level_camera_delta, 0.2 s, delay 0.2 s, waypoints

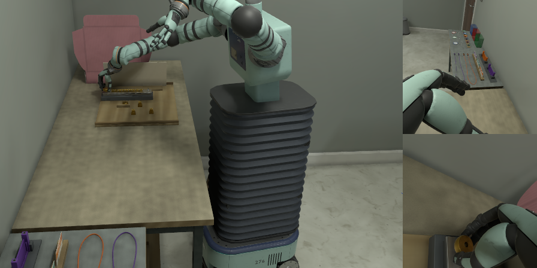R -426 801 1987, 0 100 -1, -84 0 55, 18, tips 11 23 105, 18 55 105, 3 53 105. L -151 402 1440, -78 63 -4, -24 -24 94, 81, tips 13 10 103, 18 -89 104, 3 -89 105. Base. Camera 860, 1 46 89, 100 -2 0

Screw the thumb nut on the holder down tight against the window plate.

R499500500501511499485t503509498i500496499m500498499 L500500501 B500500500
